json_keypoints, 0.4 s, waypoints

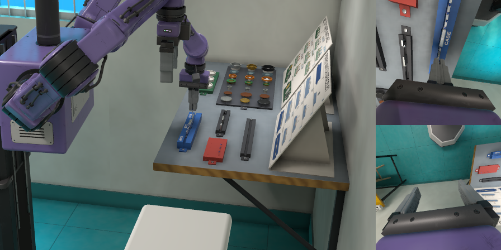R 387 -173 391, 0 0 -100, 0 100 0, 94. L 414 388 76, 0 0 -100, -100 7 0, 2. Base. Camera 530 -1562 868, -6 91 -40, 100 8 3
{"right": {"points": [387.2, -173.2, 511.2, 387.1, -230.1, 391.1, 387.1, -116.1, 391.3]}, "left": {"points": [414.5, 387.8, 195.9, 403.0, 388.7, 76.0, 425.1, 387.1, 75.9]}, "base": [0.0, 0.0, 0.000]}

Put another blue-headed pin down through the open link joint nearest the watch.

{"right": {"points": [387.0, -173.0, 511.3, 386.9, -229.9, 391.3, 387.0, -115.9, 391.4]}, "left": {"points": [415.5, 388.7, 190.7, 405.0, 389.4, 70.8, 425.2, 388.0, 70.7]}, "base": [-0.1, 0.0, 0.000]}
